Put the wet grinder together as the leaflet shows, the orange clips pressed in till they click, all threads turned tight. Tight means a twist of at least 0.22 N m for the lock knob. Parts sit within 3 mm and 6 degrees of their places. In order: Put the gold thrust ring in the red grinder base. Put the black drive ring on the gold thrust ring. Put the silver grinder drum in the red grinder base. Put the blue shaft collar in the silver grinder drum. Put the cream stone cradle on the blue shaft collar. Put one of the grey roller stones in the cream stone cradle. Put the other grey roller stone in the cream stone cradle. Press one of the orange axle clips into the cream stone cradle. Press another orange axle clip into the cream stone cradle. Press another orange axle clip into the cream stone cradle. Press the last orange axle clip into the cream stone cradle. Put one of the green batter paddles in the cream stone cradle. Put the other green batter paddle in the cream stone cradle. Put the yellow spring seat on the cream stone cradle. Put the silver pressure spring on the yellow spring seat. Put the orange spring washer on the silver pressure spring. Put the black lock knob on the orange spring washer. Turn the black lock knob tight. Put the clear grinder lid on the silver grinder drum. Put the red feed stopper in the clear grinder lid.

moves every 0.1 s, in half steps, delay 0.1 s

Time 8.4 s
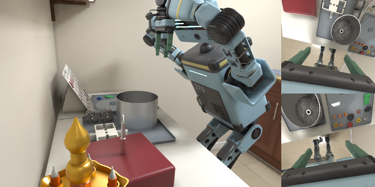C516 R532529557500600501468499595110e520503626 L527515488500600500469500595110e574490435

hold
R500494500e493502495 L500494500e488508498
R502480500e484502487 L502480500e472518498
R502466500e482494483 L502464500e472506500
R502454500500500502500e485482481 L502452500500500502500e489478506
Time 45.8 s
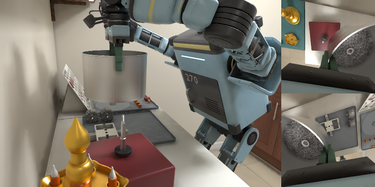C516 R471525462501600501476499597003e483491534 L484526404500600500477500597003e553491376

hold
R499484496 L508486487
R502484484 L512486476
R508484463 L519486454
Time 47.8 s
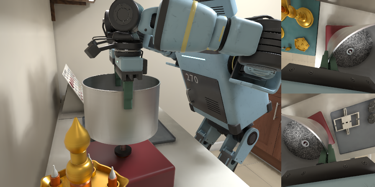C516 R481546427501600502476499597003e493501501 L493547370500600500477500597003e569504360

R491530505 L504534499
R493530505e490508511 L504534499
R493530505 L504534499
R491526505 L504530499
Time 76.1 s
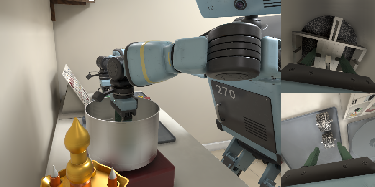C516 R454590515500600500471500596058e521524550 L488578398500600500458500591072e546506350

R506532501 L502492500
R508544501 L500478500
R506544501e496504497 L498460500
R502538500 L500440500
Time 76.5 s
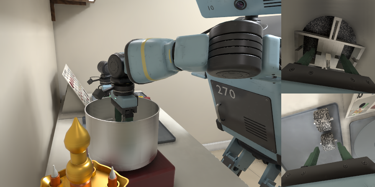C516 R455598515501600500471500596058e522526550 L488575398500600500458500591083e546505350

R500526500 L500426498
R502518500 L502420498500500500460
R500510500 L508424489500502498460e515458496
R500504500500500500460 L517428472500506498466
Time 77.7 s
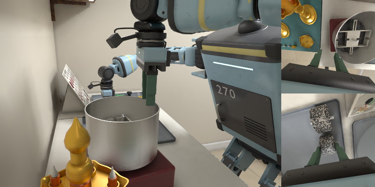C516 R455603515500600500471500596045e521526549 L507537363500600500486500599040e568486321

L540470427500518500500
L531476442498514498500e543498468
L522484461498508498500e529494482
L514490478500504500500
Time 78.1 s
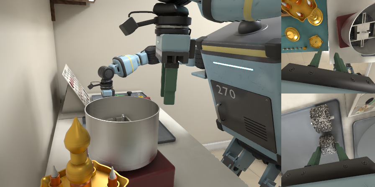C516 R455603515500600500471500596045e521526549 L516531349500600500499500600040e580487310

L506496491500502500500
hold
hold
hold
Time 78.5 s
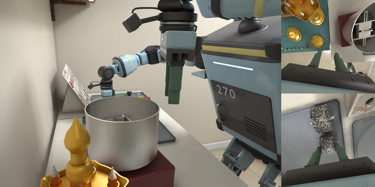C516 R455603515500600500471500596045e521526549 L517530347500600500501500600040e583486308

hold
R500490500
R500476500
R501452496
R504432488
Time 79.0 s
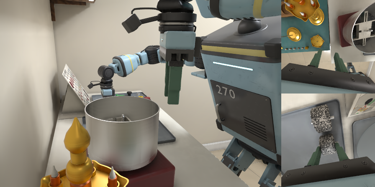C516 R455600515501600500471500596045e521525550 L517530347500600500500500600040e583486308

R509416467
R517412444500498500500
R522416426
R525422419500498500500
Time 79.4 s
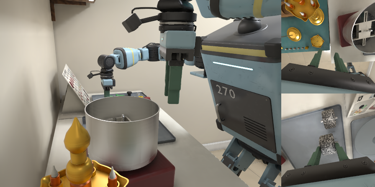C516 R457585508500600500471500596045e522522550 L517530347500600500500500600040e583486308

R528426415500496500500e479476478
R528430415e474472472
R528430415500498500500
R528430415500496500500
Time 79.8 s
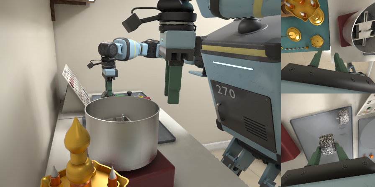C516 R463569490500600500469500595045e517518545 L517530347500600500500500600040e583486309

R526428415
R528430415500498500500
R528430415500498500500e467464442
R528430415498496498500e471456443
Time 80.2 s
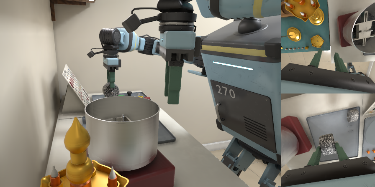C516 R468554471500600500467500594045e509512535 L517530347500600500500500600040e583486308

R526428415498496500500
R526430415
R528434411500498500500
R531444408500496500500
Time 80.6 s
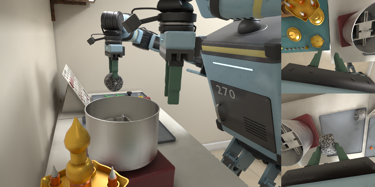C516 R474539452500600500465500594045e503503521 L517530347500600500500500600040e583486308

R530458401500496500500e485466415
R532472398500496500500e490468411
R533488396e492480410
R533498396500496500500e496488410
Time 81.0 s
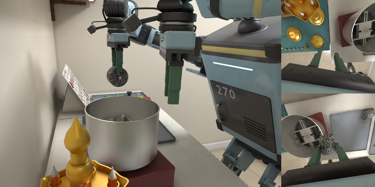C516 R480530431500600500462500593045e499496502 L517530347500600500500500600040e583486308

R533510396e500492409
R533516396498496500500e504498410
R532526398e506508408
R530532399500498500500e513510407
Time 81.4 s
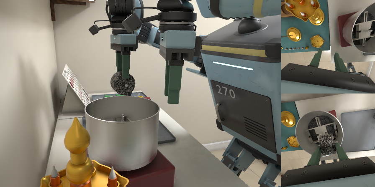C516 R487532407501600500460500591045e499494481 L517530347500600500500500600040e583486308

R527542409500496502500e515512417
R524558425
R513564455
R504566486
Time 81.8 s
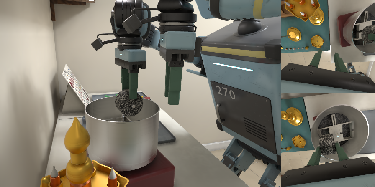C516 R494544386500600500458500591045e502500461 L517530346500600500500500600040e583487308

R498552502
R497530504
R500510502
hold
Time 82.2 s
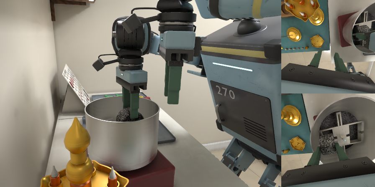C516 R494554385500600500458500591045e500505461 L517530347500600500500500600040e583487308

hold
hold
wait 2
R500506500
R500518502
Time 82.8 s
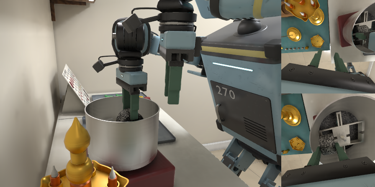C516 R494555385500600500458500591045e500505462 L517530347500600500500500600040e583487308

R500530502498500498500
R500534502e496514501
R502534502e497510504
R502532500
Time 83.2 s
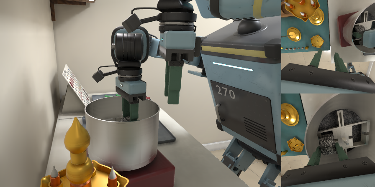C516 R493562386501600499458501591045e499508462 L517530347500600500500500600040e583487308

R500528500
R500520500
R500518500
R500518500
